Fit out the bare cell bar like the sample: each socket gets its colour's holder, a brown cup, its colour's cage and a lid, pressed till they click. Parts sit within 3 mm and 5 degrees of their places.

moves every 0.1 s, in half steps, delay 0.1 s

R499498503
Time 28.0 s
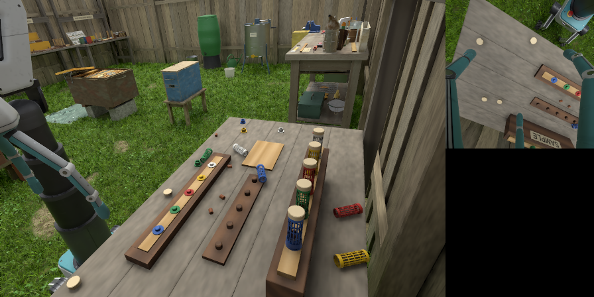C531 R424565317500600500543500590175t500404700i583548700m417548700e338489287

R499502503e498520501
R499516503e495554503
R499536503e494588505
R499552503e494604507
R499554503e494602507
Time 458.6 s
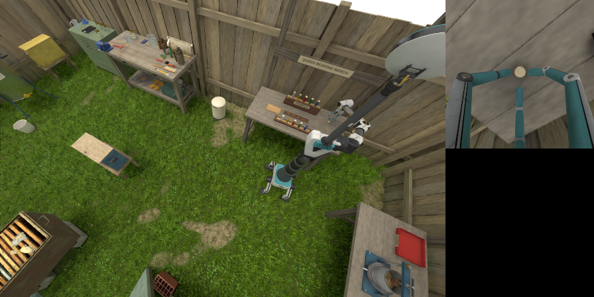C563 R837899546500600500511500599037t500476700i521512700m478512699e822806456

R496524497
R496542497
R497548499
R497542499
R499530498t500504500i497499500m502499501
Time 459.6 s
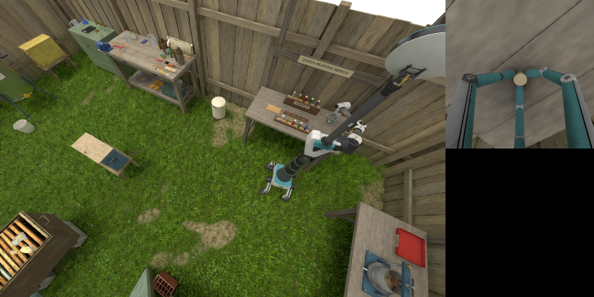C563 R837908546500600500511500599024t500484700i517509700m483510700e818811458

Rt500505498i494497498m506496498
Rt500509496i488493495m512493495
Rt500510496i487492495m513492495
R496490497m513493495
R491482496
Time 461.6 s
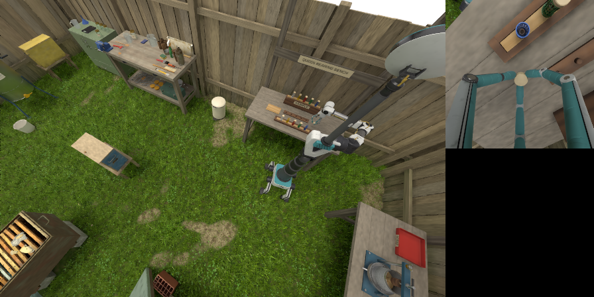C563 R765882522501600501512499599022t500485699i516509699m484510699e825805453

R411470467
R448480481
R474490489
hold
hold
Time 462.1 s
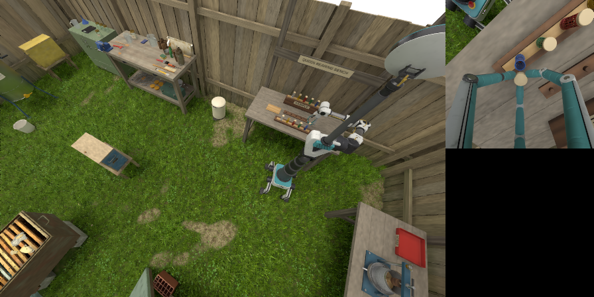C563 R753878518500600500512500599022t500485699i516509699m484510699e822805457

hold
hold
R491504496
R484514493
R478524489t500508498i486494495
R477532487
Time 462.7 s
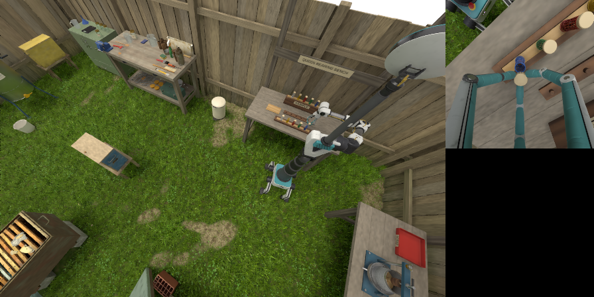C563 R752880517500600500512500599022t500485699i516509699m484510699e821806457

R481532490
R487528493
R494520497
R496514497t500506498i490495497m510495497
Rt500502499i497498499m503498499
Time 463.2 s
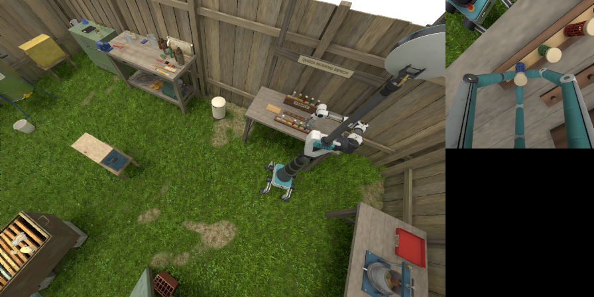C563 R750885516500600500511500599022t500485699i516509699m484509700e820809457

Rt500499500i501500500m499500500
Rt500499500i501501500m499501500
Rt500498500i501501500m499501500
Rt500498500i502501500m498501500
Rt500493500i504503500m496502500
Rt500492500i505503500m495503500
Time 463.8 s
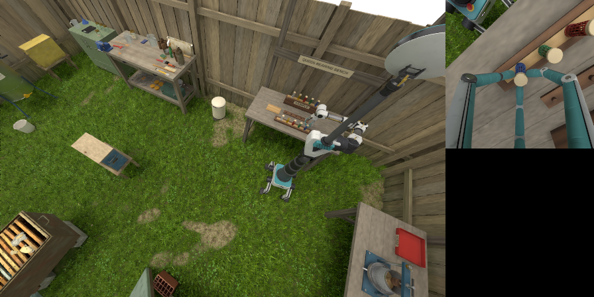C563 R750886516500600500511500599029t500481699i519511699m481511700e820809457

Rm497502500
hold
R497496499t500499500
R497488499
R497478499
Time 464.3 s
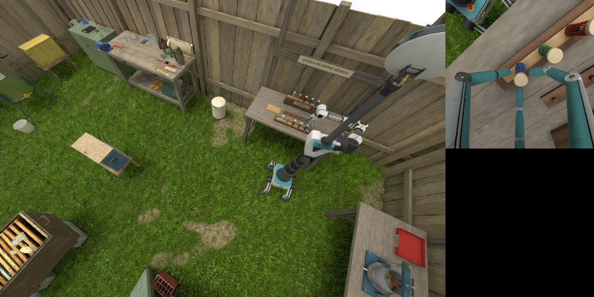C563 R750886516500600500511500599040t500474699i523514699m477513700e820809457

R501464502500498500500
R505456504500496500500t500503500i498498500m503498500
R508460507500494500500t500505500i496497500m505497500
R511470508500494500500t500505500m505497500
Rt500505500i496498500m505497500
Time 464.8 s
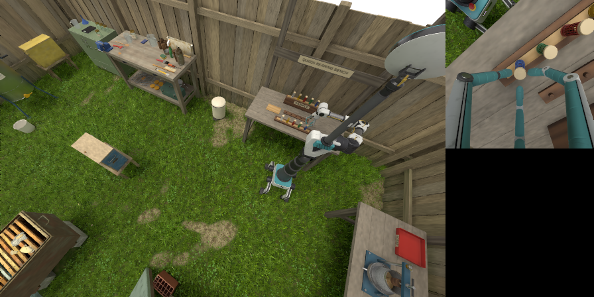C563 R751879517500600500509500600031t500478699i519511699m482511700e821806457

Rt500505500i496498500m505497500
R500494500500498500500t500505500i496498500m505497500
Rt500505500i496498500m505497500
Rt500505500i496498500m505497500
R497498499t500505500i496498500m505497500
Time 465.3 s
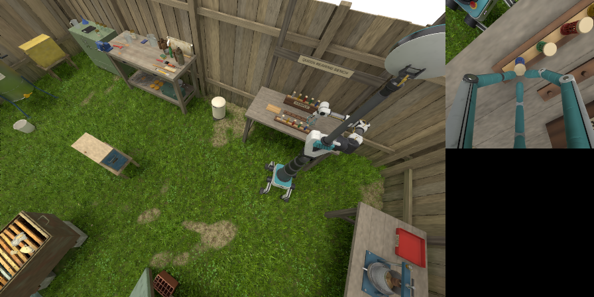C563 R752878517500600500508500600014t500487699i513508699m489506700e821805457

Rt500505500i496497500m505497500
Rt500505500i496497500m505497500
Rt500505500i496498500m505497500
R496500497t500505500i496498500
R491504496t500505500i496498500
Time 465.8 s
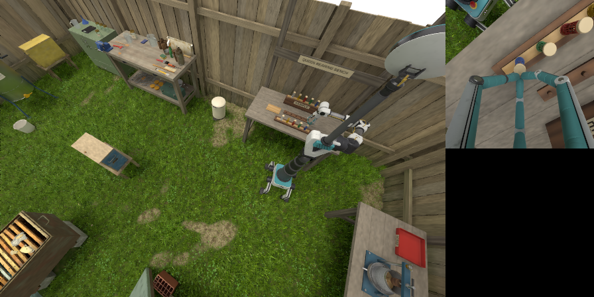C563 R752878517500600500508500600001t500494700i507504700m495503701e821806457

R484512493i496497500
R484520493t500502499i498499499m504497498
R489528492t500506497i493496497m508494496
R494532494e500512496
R497534495e502510495
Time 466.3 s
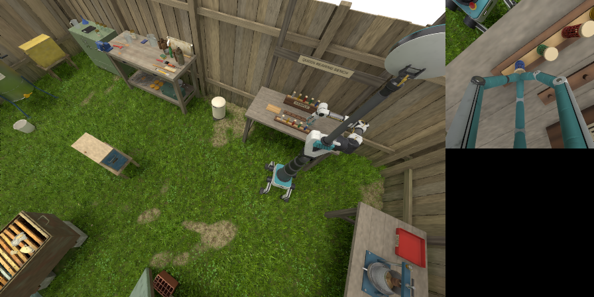C563 R750882516500600500508500600000t500495700i506503700m496503700e820808457

R498530496t500506498
R500536496t500511496i488494495m513492495
R500534496t500516494i482490492m519488491
hold
Rm519488492
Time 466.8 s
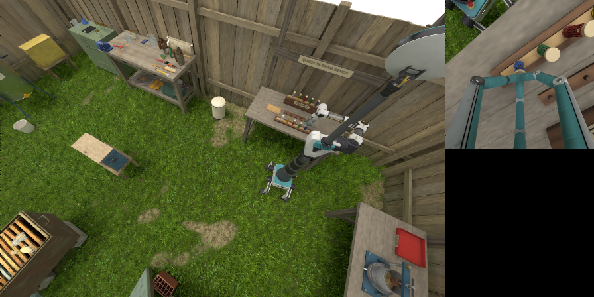C563 R750883516500600501508499600000t500496698i505503699m496503699e820808457

hold
hold
R499522494
R499510494
R500486496
R497458495t500514495i483490493m518488492
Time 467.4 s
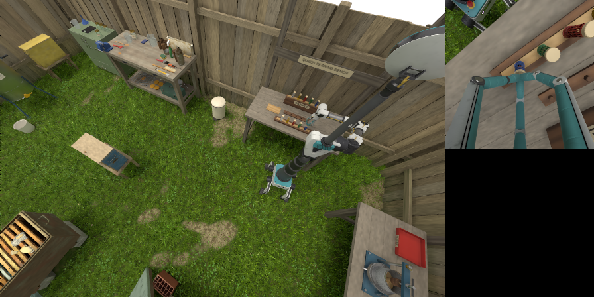C563 R750883516500600501508499600000t500496699i505503699m497503699e820808457

R486438492500496500500t500501499i495497497m506495497
R469428485503492501500t500476501i518510500m482509500
R433452469504482500500t500462501i533519501m465519500
R398482456505472502500t500464500i532519501m466519501
R366510444507462501500
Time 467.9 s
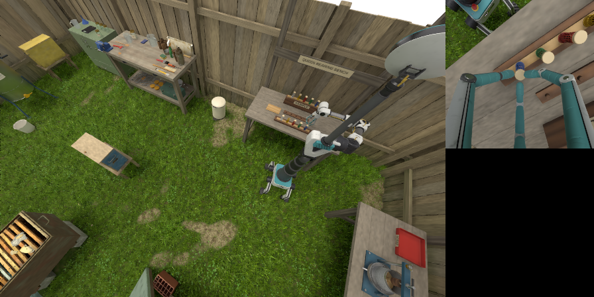C563 R745874514500600502502498600055t500465700i529517700m472517700e818804460

R348526435509456500500e432528551
R339532431510454501500t500499500m498501500
R336534430512454500500
R336534430512454500500
R337536428512454500500
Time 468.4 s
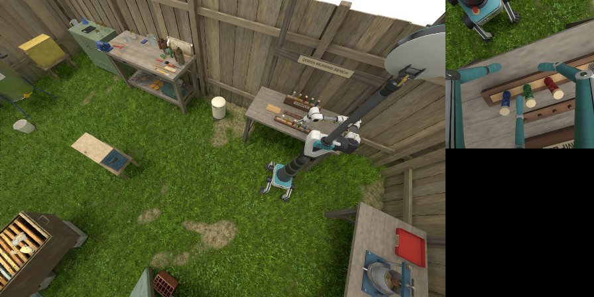C563 R716879502498600507474492596079t500454699i540523699m460523700e802811472

R338536429511454499500
R338536429511454499500
R338536429512454498500e358524541
R338536429512454498500
R341534430512454498500
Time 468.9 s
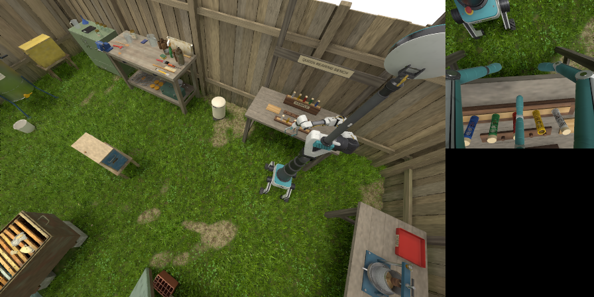C563 R685886490497599514446486583079t500454699i540523699m460523700e775817481

R347534434511456496500
R374526446510464497500
R407518460508474498500
R445510475504484500500
hold
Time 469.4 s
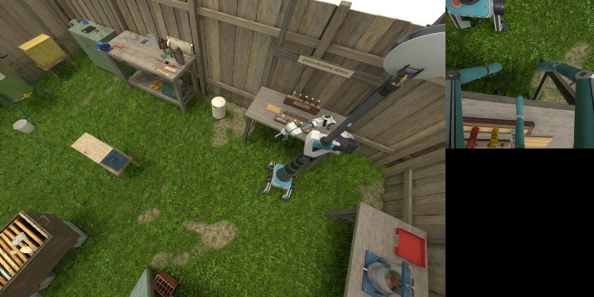C563 R659892480495598520427483566079t500454699i540523699m460523700e752819483

hold
hold
hold
hold
B499503498
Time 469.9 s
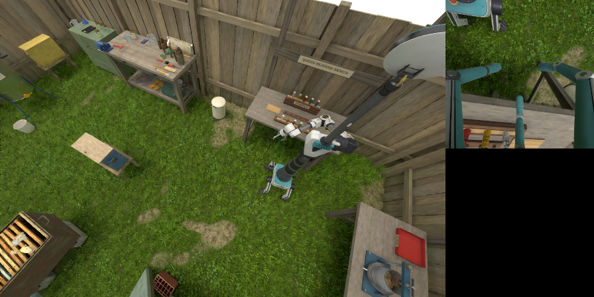C563 R657892479494598520425483564079t500454699i540523699m460523700e751820483

B496509494
B493517489
B490524485
B487531482
B484536478
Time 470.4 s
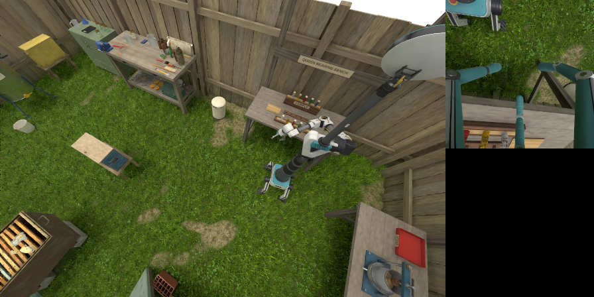C563 R651892480495598520428482567079t500454699i540523699m460523700e743820480

B482541474
B480546470
B478552467
B476556464
B475560462
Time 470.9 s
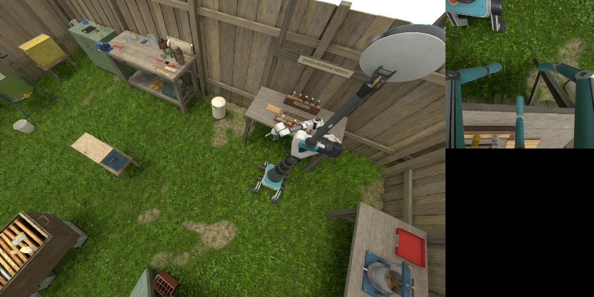C563 R632892483497598521436482575079t500454699i540523699m460523700e724820473

B474563460
B473565459
B473567458
B472568457
B472569457
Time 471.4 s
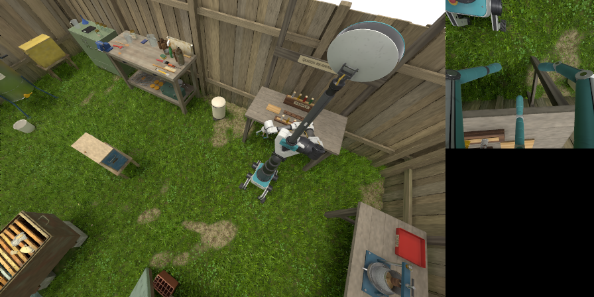C563 R607892491500598521448483583079t500454699i540523699m460523700e697820467

B472568457
B473567458
B473565459
B474563460
B475560462
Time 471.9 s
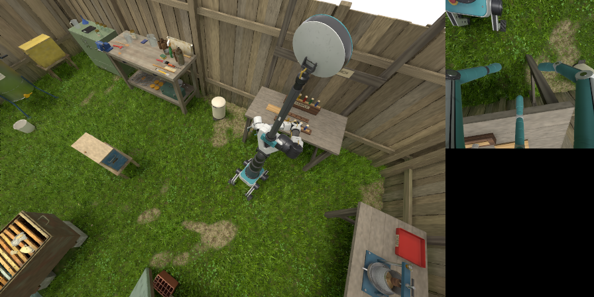C563 R584892504504598520461483591079t500454699i540523699m460523700e669820466

B477556465
B479551468
B481546470
B482541473
B484536477
